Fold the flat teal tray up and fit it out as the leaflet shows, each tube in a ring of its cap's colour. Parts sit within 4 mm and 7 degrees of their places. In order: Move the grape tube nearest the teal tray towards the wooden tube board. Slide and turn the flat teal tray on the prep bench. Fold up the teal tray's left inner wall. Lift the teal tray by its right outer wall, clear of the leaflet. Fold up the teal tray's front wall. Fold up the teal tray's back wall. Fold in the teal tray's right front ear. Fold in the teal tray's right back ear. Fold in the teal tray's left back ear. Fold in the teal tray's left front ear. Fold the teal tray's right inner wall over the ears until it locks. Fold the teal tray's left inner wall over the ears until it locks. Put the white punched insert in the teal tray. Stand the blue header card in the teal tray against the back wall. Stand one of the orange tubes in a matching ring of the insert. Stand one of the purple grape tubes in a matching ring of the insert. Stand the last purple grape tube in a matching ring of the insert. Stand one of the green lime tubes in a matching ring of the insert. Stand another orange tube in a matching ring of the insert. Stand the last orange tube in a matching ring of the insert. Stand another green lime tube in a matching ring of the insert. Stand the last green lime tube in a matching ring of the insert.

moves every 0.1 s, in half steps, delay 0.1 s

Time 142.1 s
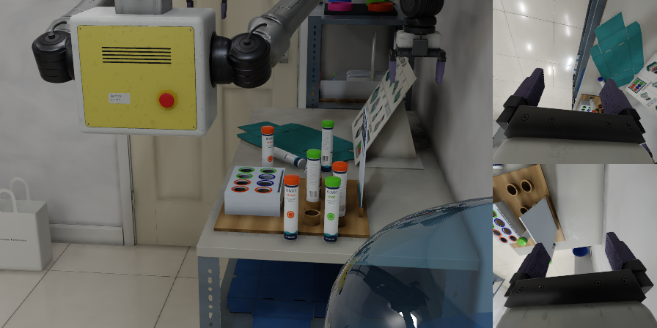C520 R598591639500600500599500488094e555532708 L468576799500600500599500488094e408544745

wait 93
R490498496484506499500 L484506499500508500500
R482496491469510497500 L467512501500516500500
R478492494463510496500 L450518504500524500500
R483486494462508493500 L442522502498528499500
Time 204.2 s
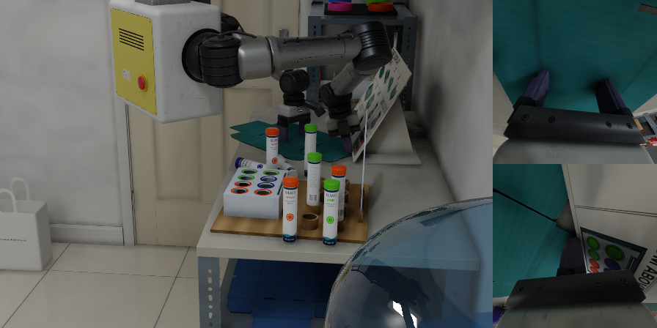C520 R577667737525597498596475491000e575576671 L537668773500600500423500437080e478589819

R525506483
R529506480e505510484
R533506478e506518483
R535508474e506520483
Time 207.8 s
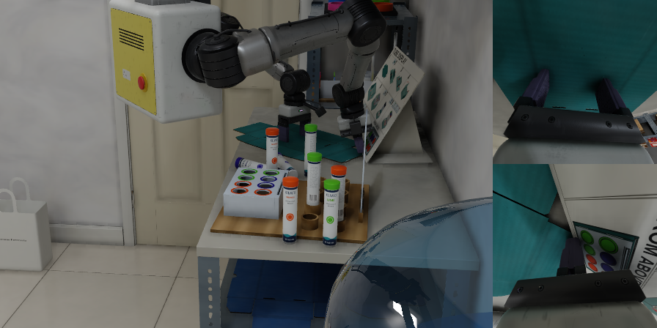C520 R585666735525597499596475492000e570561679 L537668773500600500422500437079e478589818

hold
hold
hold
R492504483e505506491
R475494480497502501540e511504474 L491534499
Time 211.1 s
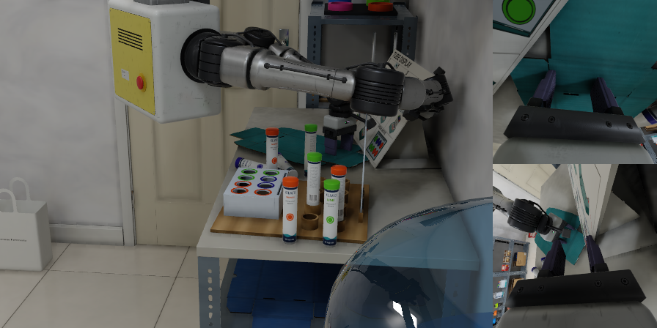C520 R605625702476547585587549497037e569587599 L568666735498600499426498433060e508595783

hold
hold
hold
hold
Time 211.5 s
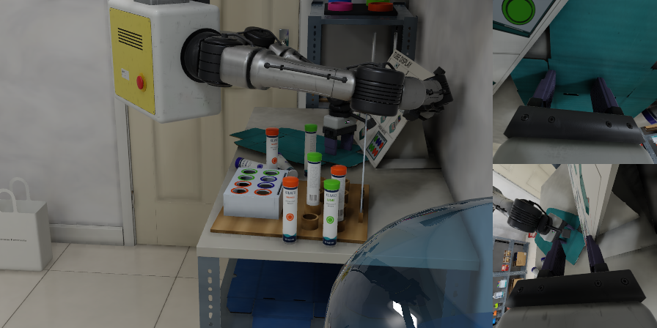C520 R605625702476547585587549497037e569587599 L568666735499600499426498433060e508595782

hold
hold
hold
hold
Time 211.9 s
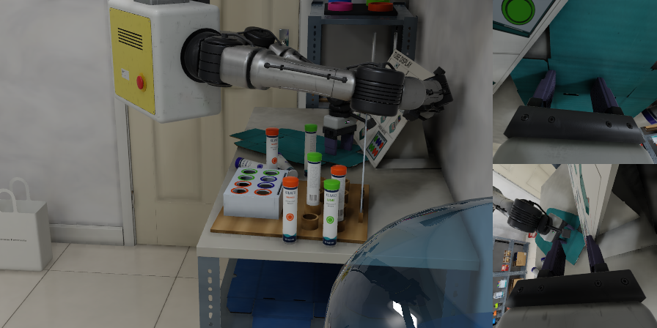C520 R605625702476547585587549497037e569587599 L568666735499600499426498433060e508595782

hold
hold
hold
hold
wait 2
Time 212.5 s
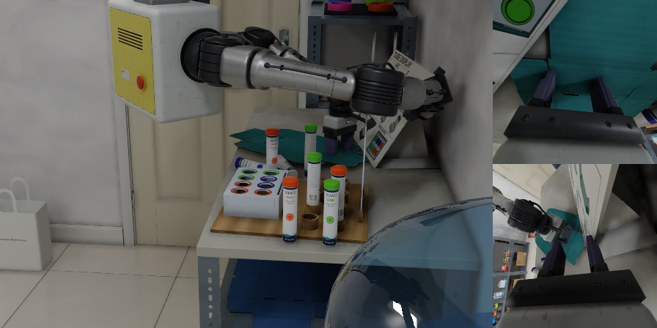C520 R605625702476547585587549497037e569587599 L568666735498600499426498433060e508595782

L503504502
hold
hold
hold
hold
hold
L503504502
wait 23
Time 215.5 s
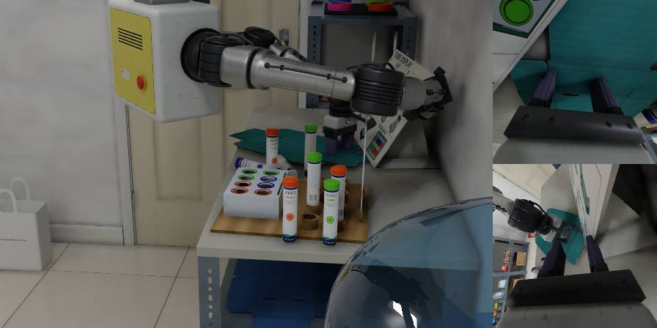C520 R605625702476547585587549497037e569587599 L568666735498600499426498433060e508595782

hold
hold
hold
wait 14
R513494482 L504490500501498498500
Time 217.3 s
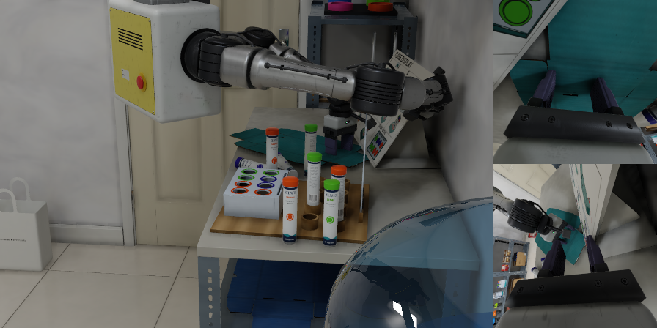C520 R606625702476547585587549497037e569587599 L568666735499600499426498433060e508595782

R514488466499502497504e488508478 L509478496502494497496
R514494455496502495500 L514482492501482494500
R510508457494498491505 L518492486498472492492
R505532473490494486500 L517498484496468491500
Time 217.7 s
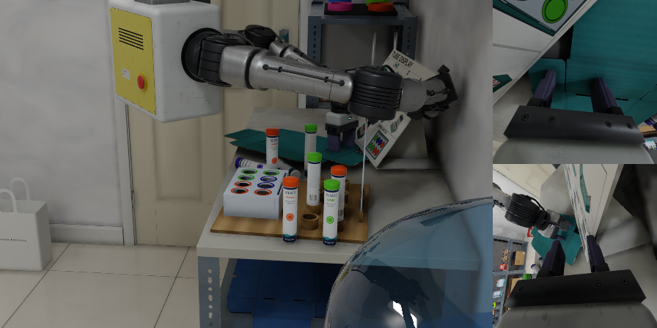C520 R607623695477548585589546498042e566587594 L571663733502600498435500424059e508594782

R507556488486490482505 L518502486497466489490
R509574494484490481500 L519502484497466489500
R510592492480490483511 L522500483497466489496
R501498498500500500500 L499498502501508503500
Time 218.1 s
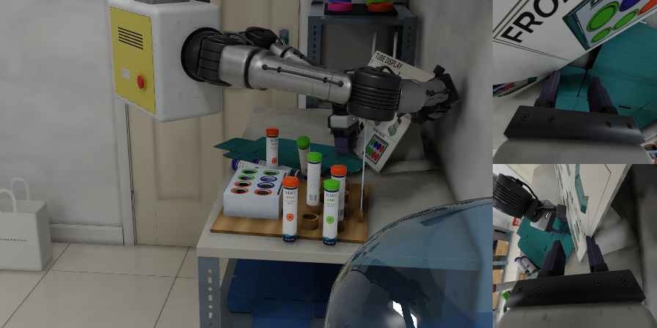C520 R606633692475556579594533506035e566589595 L574662730511599499457504410046e509594780

R517442518511508505503 L491510506
hold
hold
hold
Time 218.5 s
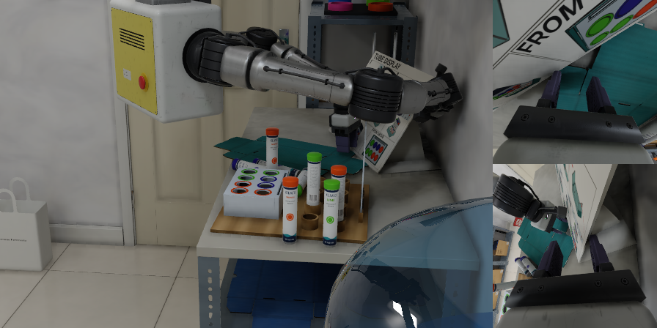C520 R608626694477551583594535505038e566589595 L573663731507600498448502415045e508595781

hold
hold
hold
hold
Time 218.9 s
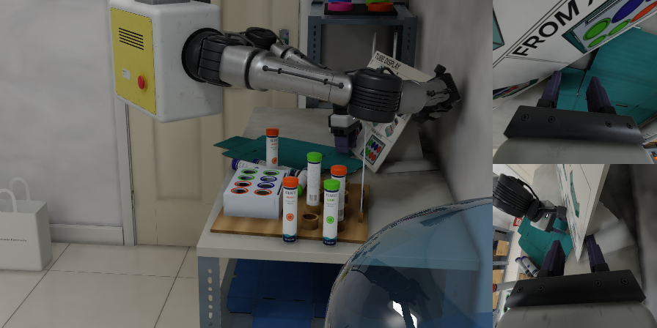C520 R608626694477552582594535505038e566589595 L573664731507600498448502415045e508595781

hold
hold
hold
hold
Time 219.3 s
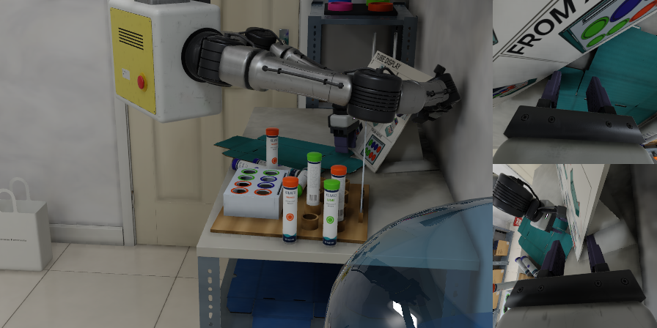C520 R608626694477552582594535504038e566589595 L573664731507600498448502415045e508595781

R500502500
hold
hold
hold
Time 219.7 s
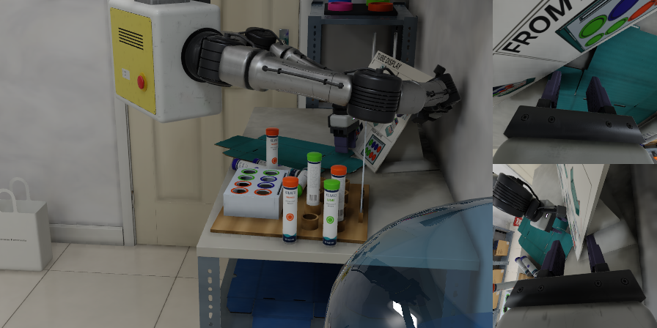C520 R608626694477552582594535505038e566589595 L573664731507600498448502415045e508595781

hold
hold
hold
hold
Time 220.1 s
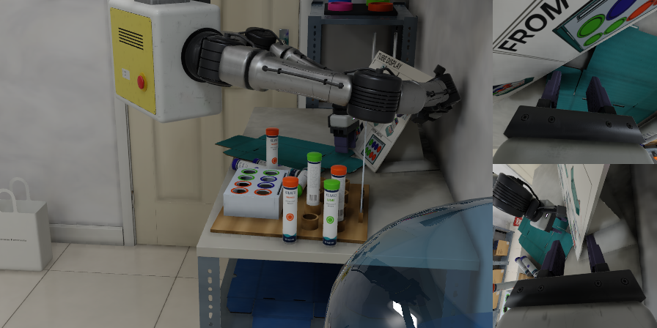C520 R608626694477552582594535505038e566589595 L573664731507600498448502415045e508595781

hold
hold
hold
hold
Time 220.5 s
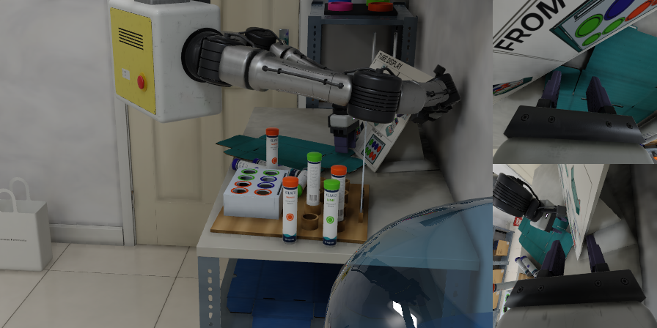C520 R608626694477552582594535504038e566589595 L573664731507600498448502415045e508595781

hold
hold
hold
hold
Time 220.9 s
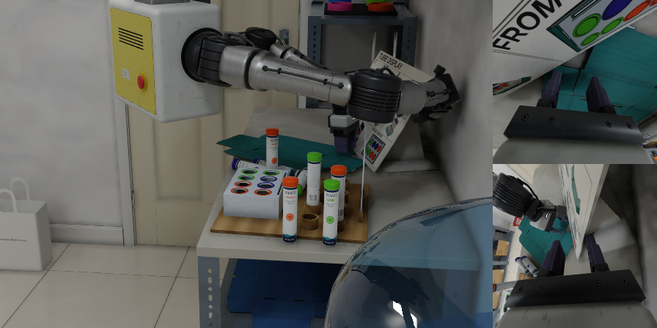C520 R608626694477552582594535504038e566589595 L573664731507600498448502415045e508595781

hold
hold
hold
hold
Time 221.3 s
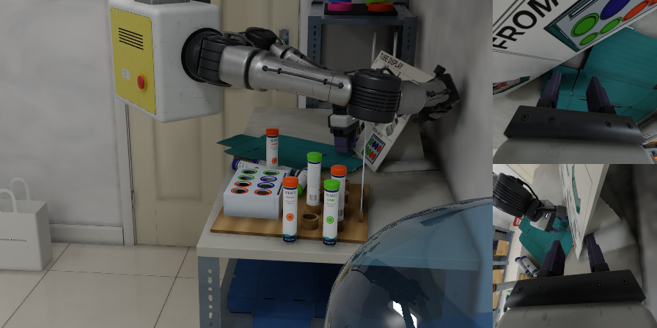C520 R608626694477552582594535505038e566589595 L573664731507600498448502415045e508595781

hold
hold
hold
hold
